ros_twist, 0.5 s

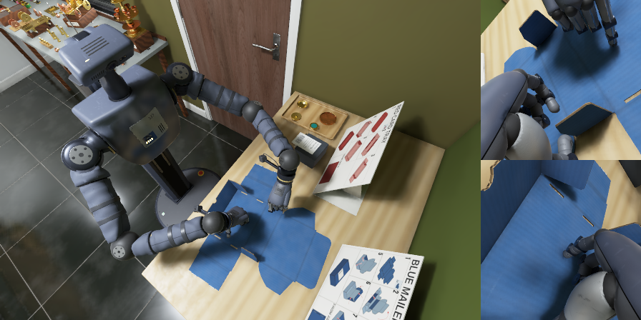R 525 -41 22, 16 -12 -98, -3 99 -12, 70, tips 16 -13 123, 15 101 125, 6 44 74, -10 40 66, -21 39 60. L 620 117 74, 9 12 -99, -12 99 11, 17, tips 17 -24 106, 17 -69 108, 6 -43 74, -10 -40 66, -21 -39 60. Base. Camera 778 -205 969, -39 37 -84, 79 60 -9

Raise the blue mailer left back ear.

right_twist: {linear: {x: 0.000, y: 0.000, z: 0.000}, angular: {x: 0.00, y: 0.00, z: 0.00}}
right_gripper: {position: 0.055}
right_thumb: {thumb_x: 0.000, thumb_y: 0.000, thumb_z: 0.000}
right_index: {index_x: 0.000, index_y: 0.000, index_z: 0.000}
right_middle: {middle_x: 0.000, middle_y: 0.000, middle_z: 0.000}
right_ring: {ring_x: 0.000, ring_y: 0.000, ring_z: 0.000}
right_little: {little_x: 0.000, little_y: 0.000, little_z: 0.000}
left_twist: {linear: {x: 0.004, y: 0.001, z: -0.054}, angular: {x: 0.00, y: 0.00, z: 0.00}}
left_gripper: {position: 0.017}
left_thumb: {thumb_x: 0.000, thumb_y: 0.000, thumb_z: 0.000}
left_index: {index_x: 0.000, index_y: 0.000, index_z: 0.000}
left_middle: {middle_x: 0.000, middle_y: 0.000, middle_z: 0.000}
left_ring: {ring_x: 0.000, ring_y: 0.000, ring_z: 0.000}
left_little: {little_x: 0.000, little_y: 0.000, little_z: 0.000}
cmd_vel: {linear: {x: 0.000, y: 0.000}, angular: {z: 0.000}}
